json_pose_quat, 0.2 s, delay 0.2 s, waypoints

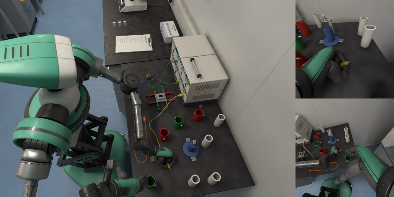R 389 -272 268, -11 67 -73, 94 -16 -29, 96, tips 15 -12 123, 21 106 124, 4 106 125, -13 107 122, -28 104 102. L 555 -169 -3, 27 -46 -84, -87 -50 0, 0, tips 17 -35 105, 18 -57 108, 6 -43 67, -10 -40 60, -21 -40 54. Base. Camera 474 -457 1016, -6 58 -82, 100 9 -1
{"right": {"position": [0.389, -0.272, 0.268], "rotation": [0.326, -0.742, -0.560, -0.169], "gripper": 0.096, "thumb": [0.015, -0.012, 0.123], "index": [0.021, 0.106, 0.124], "middle": [0.004, 0.106, 0.125], "ring": [-0.013, 0.107, 0.122], "little": [-0.028, 0.104, 0.102]}, "left": {"position": [0.555, -0.169, -0.003], "rotation": [0.138, 0.832, -0.480, 0.243], "gripper": 0.000, "thumb": [0.017, -0.035, 0.105], "index": [0.018, -0.057, 0.108], "middle": [0.006, -0.043, 0.067], "ring": [-0.010, -0.040, 0.060], "little": [-0.021, -0.040, 0.054]}, "base": [0.000, 0.000, 0.000]}

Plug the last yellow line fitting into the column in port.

{"right": {"position": [0.390, -0.271, 0.267], "rotation": [0.326, -0.741, -0.562, -0.171]}, "left": {"position": [0.555, -0.169, 0.027], "thumb": [0.019, -0.048, 0.098], "index": [0.021, -0.044, 0.100], "middle": [0.006, -0.044, 0.063], "ring": [-0.010, -0.041, 0.057], "little": [-0.022, -0.041, 0.051]}}
